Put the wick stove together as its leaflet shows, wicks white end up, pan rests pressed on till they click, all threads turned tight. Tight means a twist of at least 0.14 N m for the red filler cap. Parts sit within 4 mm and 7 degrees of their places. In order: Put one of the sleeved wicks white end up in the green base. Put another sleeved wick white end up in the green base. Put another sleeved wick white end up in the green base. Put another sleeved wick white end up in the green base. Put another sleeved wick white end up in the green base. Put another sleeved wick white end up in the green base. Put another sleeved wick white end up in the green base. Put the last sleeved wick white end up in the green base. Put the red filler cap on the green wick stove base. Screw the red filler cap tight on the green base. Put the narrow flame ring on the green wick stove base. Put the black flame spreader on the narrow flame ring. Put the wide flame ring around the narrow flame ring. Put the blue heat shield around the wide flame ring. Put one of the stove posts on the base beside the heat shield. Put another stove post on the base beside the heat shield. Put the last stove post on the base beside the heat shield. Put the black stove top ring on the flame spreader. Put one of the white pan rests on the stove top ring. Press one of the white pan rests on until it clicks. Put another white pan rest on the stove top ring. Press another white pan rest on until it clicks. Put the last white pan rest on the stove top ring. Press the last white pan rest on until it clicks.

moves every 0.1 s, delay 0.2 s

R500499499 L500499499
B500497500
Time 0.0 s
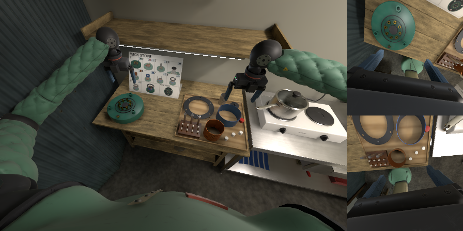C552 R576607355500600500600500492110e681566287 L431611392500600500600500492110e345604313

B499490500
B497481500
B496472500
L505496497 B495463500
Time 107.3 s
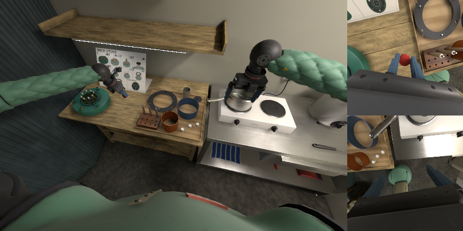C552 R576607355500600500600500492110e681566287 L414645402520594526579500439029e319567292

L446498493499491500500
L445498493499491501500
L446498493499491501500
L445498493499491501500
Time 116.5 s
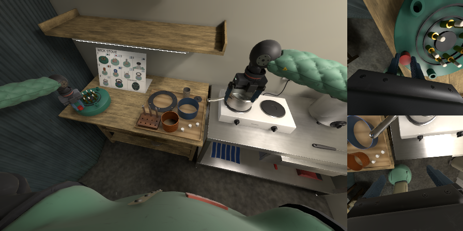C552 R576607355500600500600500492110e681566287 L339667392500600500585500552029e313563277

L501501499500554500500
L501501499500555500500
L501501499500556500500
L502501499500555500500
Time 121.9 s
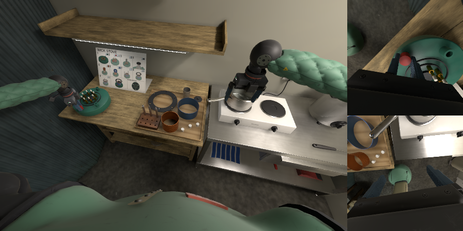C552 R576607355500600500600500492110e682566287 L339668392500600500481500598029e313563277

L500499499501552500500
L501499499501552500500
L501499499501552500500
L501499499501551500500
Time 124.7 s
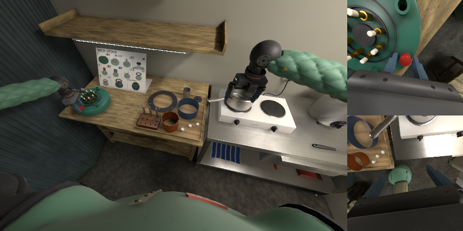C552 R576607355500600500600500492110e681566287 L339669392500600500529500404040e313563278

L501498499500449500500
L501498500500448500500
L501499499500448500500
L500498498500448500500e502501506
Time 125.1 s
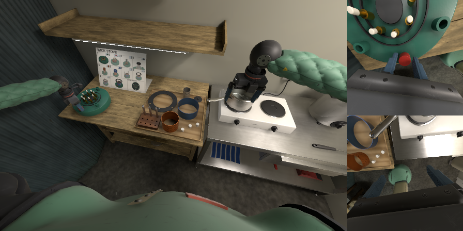C552 R576607355500600500600500492110e681566287 L339669392500600500587500451040e313564278

L500497499500449500500
L501497499500449500500
L502499498500448500500
L501498499501447500500
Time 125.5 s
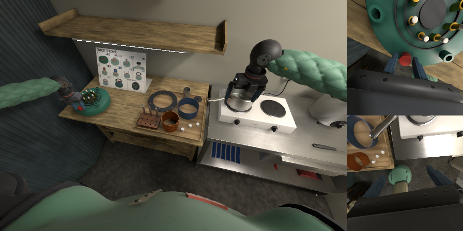C552 R576606355500600500600500492110e681566287 L339668392500600500597500525040e313563278

L500498499500449500500
L500498499500448500500
L501498500500449500500e503502507
L501498499500449500500
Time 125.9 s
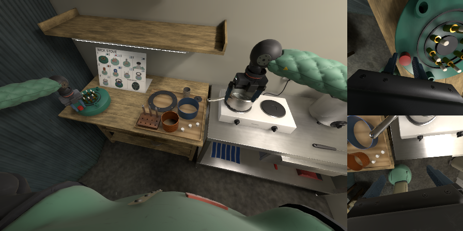C552 R576606355500600500600500492110e681566287 L339669392500600500551500586040e313564277

L501498499501449500500
L501499498500447500500
L501497499500448500500
L501498499500448500500
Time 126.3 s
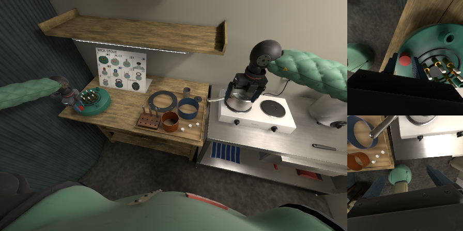C552 R576607355500600500600500492110e681566287 L339669392500600500478500598040e313564277

L501498499500452500500e502501505
L501498499500470500500
hold
hold
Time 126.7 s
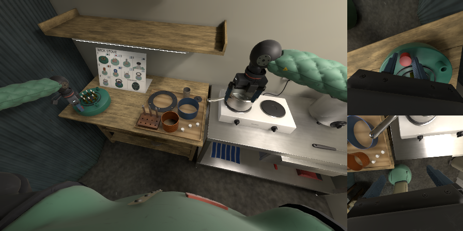C552 R576606355500600500600500492110e681566287 L339669392500600500418500557040e313563278

L500498499501500500460
hold
hold
hold
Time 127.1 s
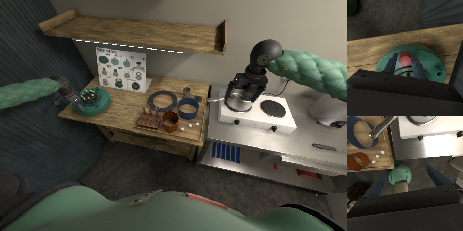C552 R576606355500600500600500492110e681566287 L339669392500600500417500555029e313563277

hold
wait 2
L501498499500521500500
L501498499500542500500
L501498499500550501500
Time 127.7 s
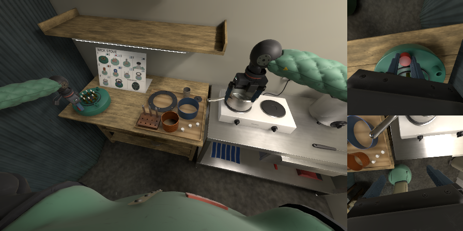C552 R576606355500600500600500492110e681566287 L339669392500600500424500565029e313563277

L501498499500550501500
L501498499500551500500
L501497499500551500500e503502508
L501497499500550500500
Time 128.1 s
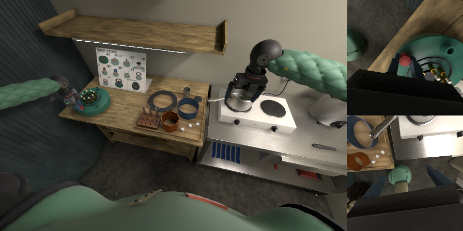C552 R576606355500600500600500492110e682566287 L339669392500600500488500599029e313564277

L501497499501551500500
L501497499501550500500
L501497499500551500500
L501497499500550500500
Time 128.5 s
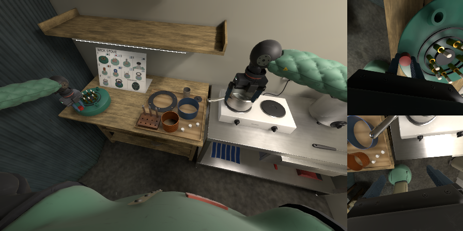C552 R576607355500600500600500492110e682566287 L339669392500600500560500580029e313564277

L501497499501551500500e502501506
L501497499501550500500
L501497499500550500500
L501497499500551500500
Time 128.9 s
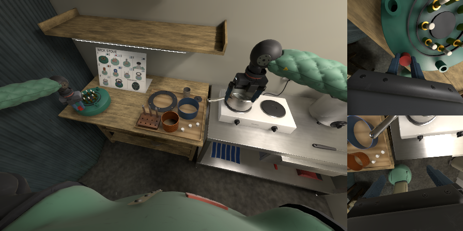C552 R576606355500600500600500492110e682566287 L339669392500600500598500518029e313563277

L501497499501551500500
L501497499501551500500e503502508
L501497499500550500500
L501497499500550501500
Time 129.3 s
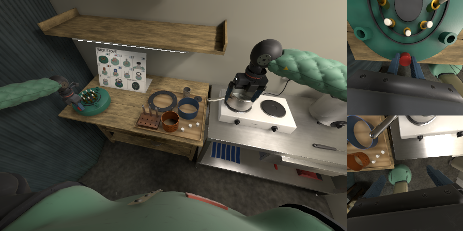C552 R576606355500600500600500492110e682566287 L339669392500600500584500446029e313563277

L501497499501550501500
L501497499501550500500
L501497499501551500500e502500506
L501497499500552501500
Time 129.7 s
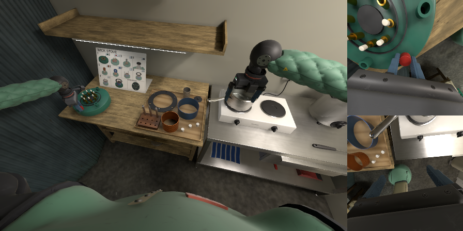C552 R576607355500600500600500492110e682566286 L339669392501600500517500401030e313563277

L501497499500550501500
L501498499500532500500
hold
L501498499501503500500
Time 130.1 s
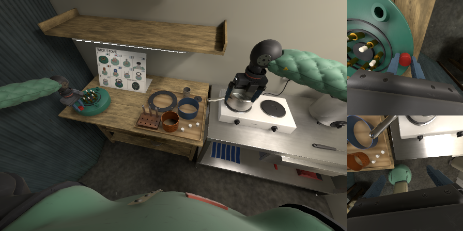C552 R576606355500600500600500492110e681566287 L339669392500600500463500407029e313563278

hold
hold
L501498499500501500511
hold
hold
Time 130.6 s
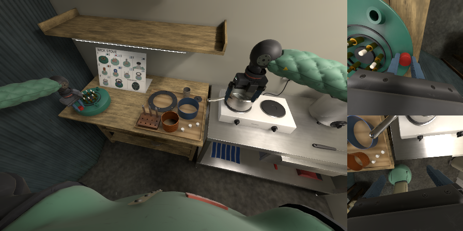C552 R576606355500600500600500492110e681566287 L339669392500600500462500408029e313563278

hold
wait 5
L500498498
hold
hold
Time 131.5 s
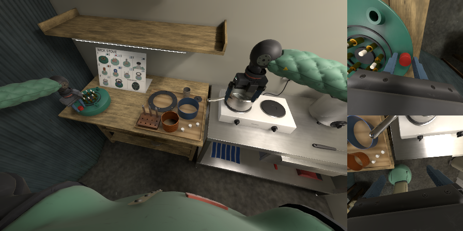C552 R576606355500600500600500492110e681566287 L339669392500600500461500408040e313563278

hold
L501491499500499500500
L502482499
L505469499500498500500
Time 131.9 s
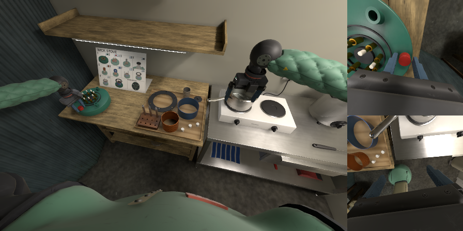C552 R576607355500600500600500492110e681566287 L339667392500600500462500408040e313562277

L510459499500496500500
L519453501500496500500
L527455501500496500500
L532467501500496500500
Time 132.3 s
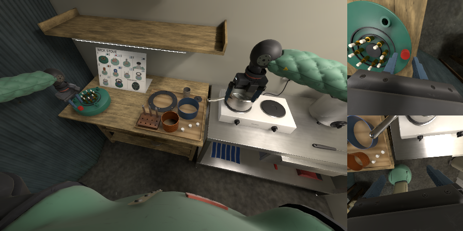C552 R576606355500600500600500492110e682566287 L345650392500600500466500406040e311558275

L532480502500495500500
L530488502500490500500
L529492501500484500500e506503517
L535496501500482500500
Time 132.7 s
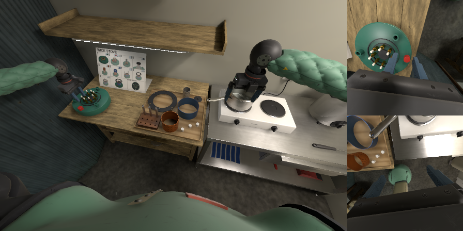C552 R576607355500600500600500492110e681566287 L356643393500600500475500403040e312558277

L545499502500483500500
L551502503500484500500
L555504503500485500500
L556505503500485500500
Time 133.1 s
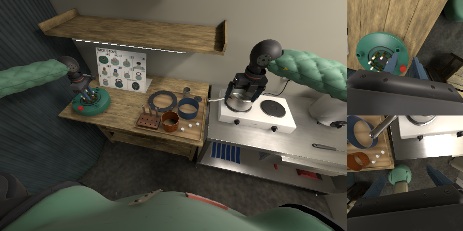C552 R576606355500600500600500492110e681566287 L377643395500600500504500400040e315561285

L557505503500485500500e519514536
L555504502500485499500
L556504502500486499500
L556505502500486500500
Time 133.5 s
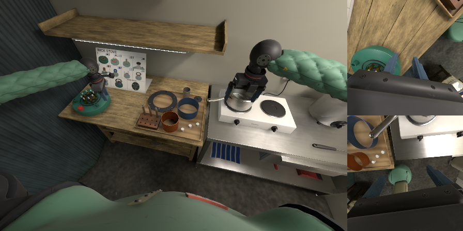C552 R576607355500600500600500492110e681566287 L400646396500600500526500403040e321566297

L557504503500485500500
L556504503500485500500e529516538
L557505503500485500500
L556504503501486500500
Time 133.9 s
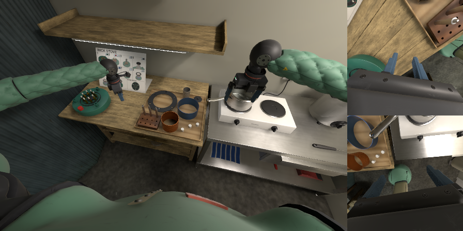C552 R576607355500600500600500492110e681566287 L424649398500600500546500411040e331573311

L556504503501486500500
L555504503500485500500
L555505503500485499535e539517534
L556505503500485499500e541516533
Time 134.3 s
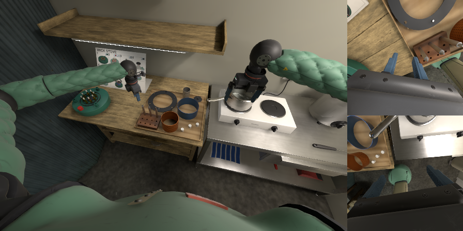C552 R575607355500600500600500492110e681566286 L445651400499600500562501422040e344581325

L555504503500486500500e543518531
L556505502500486500500e545518530
L554505503500485500500e546517528
L554504503501485500500e546516525
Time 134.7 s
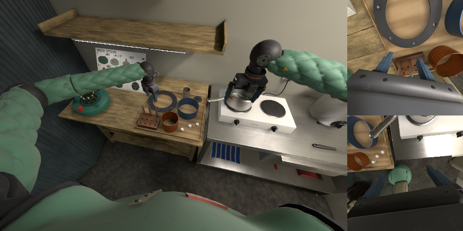C552 R575607354500600500600500492110e680566286 L472654402500600500579500439075e360587337

L554505503501485500500e547516523
L548504504500484499500
L542504506500483499500
L534502508500483500500
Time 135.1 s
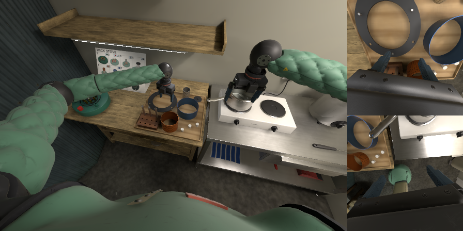C552 R575607354500600500600500492110e680566286 L491656404500600500590500457075e378593347

L528502509500484500500
L530501515501487499500
L534502522501491499500e544503515
L536501532501491500500
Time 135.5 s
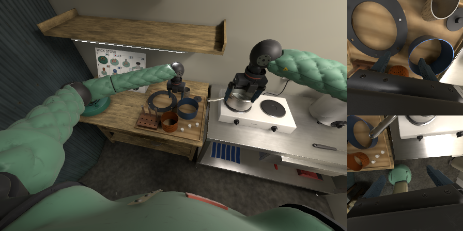C552 R575607354500600500600500492110e680566286 L508658410500600500598500481075e393598352

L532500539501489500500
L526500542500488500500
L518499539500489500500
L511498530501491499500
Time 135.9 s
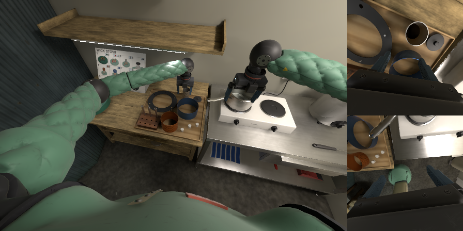C552 R575607354500600500600500492110e679566286 L520659425500600500600500495075e412597358

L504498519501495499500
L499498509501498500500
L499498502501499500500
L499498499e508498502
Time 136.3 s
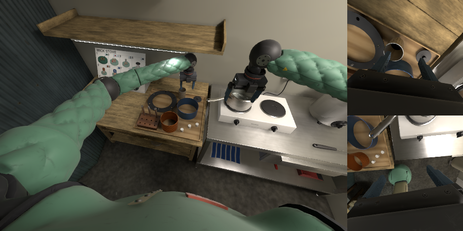C552 R575607354500600500600500492110e679566286 L523659434500600500600500504075e420596360

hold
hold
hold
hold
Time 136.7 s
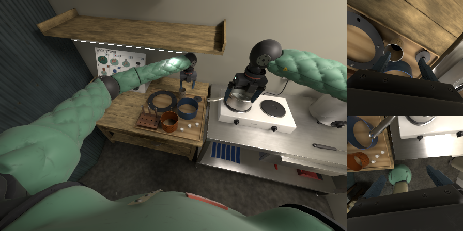C552 R575607354500600500600500492110e679566286 L523659435500600500600500504075e419595360

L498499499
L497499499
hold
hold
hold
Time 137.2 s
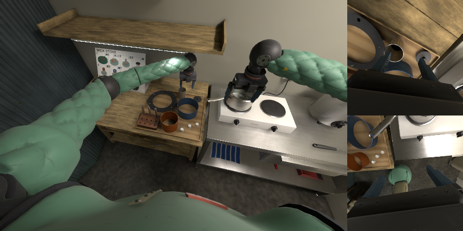C552 R575607354500600500600500492110e679566286 L522659435500600500600500504075e419596360

L496499499
L491499498
L485499498
L482498498
L484498498
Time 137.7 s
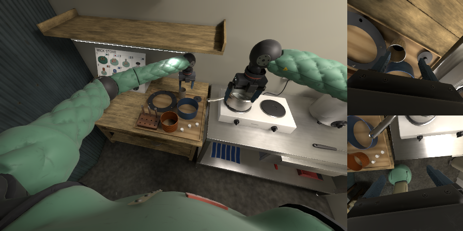C552 R575607354500600500600500492110e679566286 L519659434500600500600500504075e416596359

L490498498
L495498499
hold
L499498499
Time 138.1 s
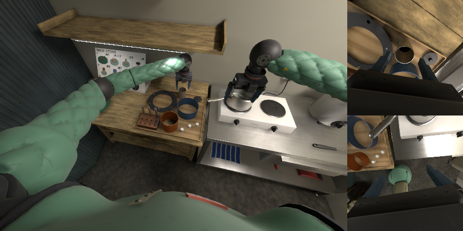C552 R575607354500600500600500492110e680566286 L515659434500600500600500504075e413596358

hold
hold
L499502499
L499506499
L499512499
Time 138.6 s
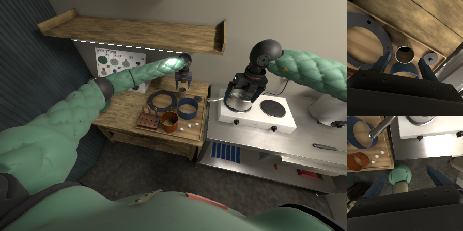C552 R575607354500600500600500492110e680566286 L515660434500600500600500504075e412596358

L499516500
L498514500
L498508499
L499503499
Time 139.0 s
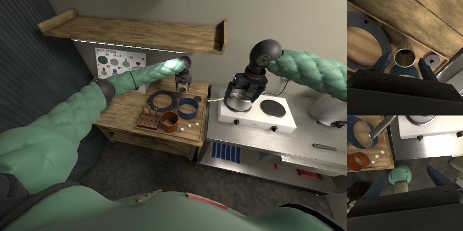C552 R575607354500600500600500492110e680566286 L515666434500600500600500504075e413599357

L499500499
hold
L499498499500500500460
L499498499500500500460
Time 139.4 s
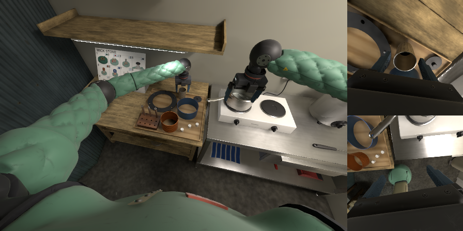C552 R575607354500600500600500492110e680566286 L515667434500600500600500504075e414600357

L499498499500500500460
L499499499500500500490
L499499499500500500490
L499499499500500500490
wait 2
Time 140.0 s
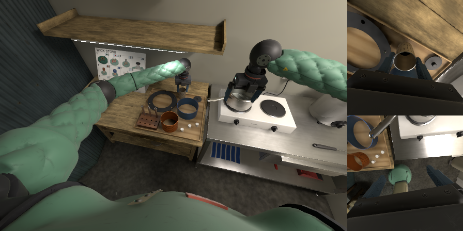C552 R575607354500600500600500492110e680566286 L515667434500600500600500504055e414600357

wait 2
L499492499e507495503
L498485498
L491476494
L482473487500501500500
L469479479500502499500
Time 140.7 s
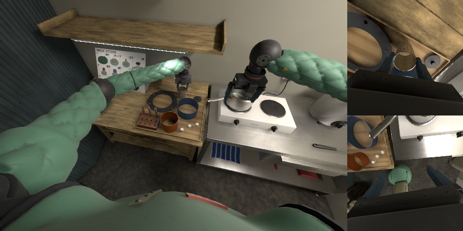C552 R575607354500600500600500492110e679566286 L513662433500600500600500504055e411597358

L459491472500503499500
L453498469500503500500e455500485
L453499468499503500500
L455499469499503500500
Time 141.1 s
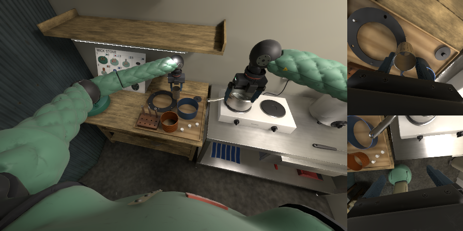C552 R575607354500600500600500492110e680566286 L496657421500600501600500500055e392596352

L455499470499503500500
L453497473500503501500
L450495475500503500500e459494477
L449492480499503500500e461489478
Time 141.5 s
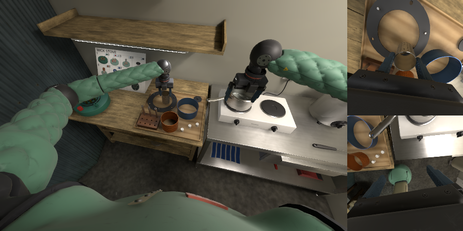C552 R575607354500600500600500492110e680566286 L477656409500600501600500495055e372595342

L447489484499502500500e462487477
L448487488500502500500e465487477
L448485492500503500500e467486477
L447483496500503500500e470485478
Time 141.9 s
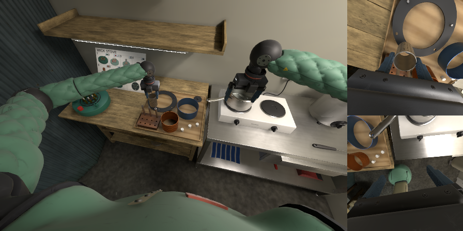C552 R575607354500600500600500492110e681566286 L455652403500600501600500492055e354589331

L448481500500502500500e474484480
L449480502500502500500e476485480
L449480502500503500500e478484481
L448481502500503501500e480483482
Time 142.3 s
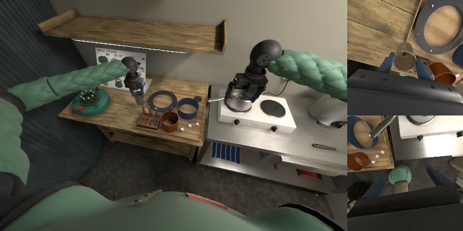C552 R575607355500600500600500492110e681566286 L436645403501600501599499488055e340582320

L448481503500502501500
L448483504500502500500
L448484505500503500500
L449486506
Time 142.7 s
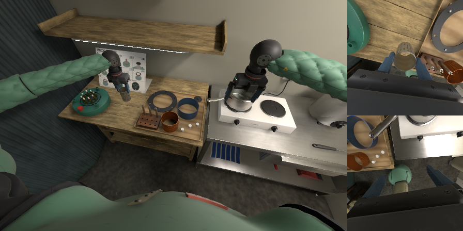C552 R576607355500600500600500492110e681566286 L413638405500600500599500484055e329574309

L448486507500501500500
L448487508500501500500
L450489509e494490493
L449491509500501501500
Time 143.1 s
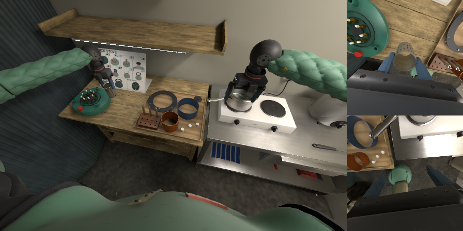C552 R576607355500600500600500492110e681566287 L391633408501600500598499482055e323569300

L448490510
L449491509500501500500
L449491510500502500500
L450495510
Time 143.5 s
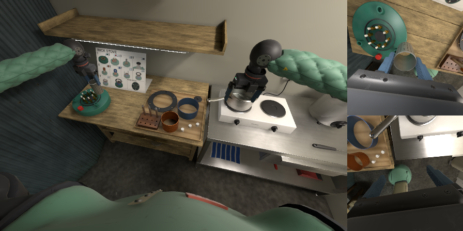C552 R576607355500600500600500492110e681566287 L368630412501600500598499480055e320565295

L451501509501501501500
L461518507501501501500
L473533505e506509509
L486542502
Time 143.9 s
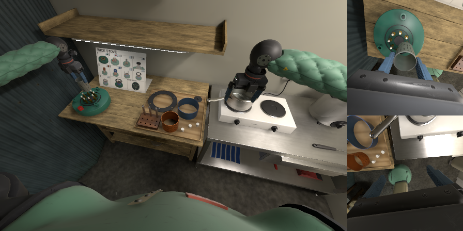C552 R576607355500600500600500492110e681566287 L346634417501600500598499478055e319565293

L496540500
L501531498
L501517499
L501505499
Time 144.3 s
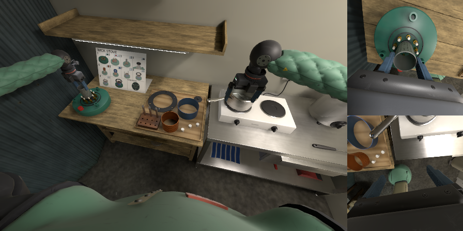C552 R576607355500600500600500492110e681566286 L344650417500600500598500478055e321569294

hold
hold
hold
L502498499
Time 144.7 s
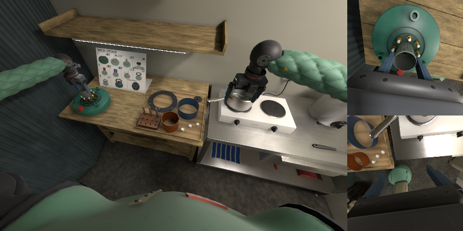C552 R576607355500600500600500492110e681566286 L344651417500600500598500478055e321570294

L503498499
L503497499
hold
L502497499
hold
